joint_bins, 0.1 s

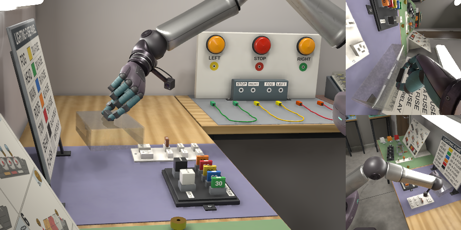R joints -1 56 13 66 -121 -52 14, 711 250 971, 63 38 -68, -50 87 1, 26, tips 15 18 124, 16 74 125, 6 43 67, -10 40 59, -21 40 54. Torso joints 688. Camera 406 1306 1231, 14 -96 -23, -99 -15 3

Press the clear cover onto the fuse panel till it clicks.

130 120 136 146 133 141 122 30 128 128 128 128 128 128 128 128 127 128 128 128 128 128 128 128
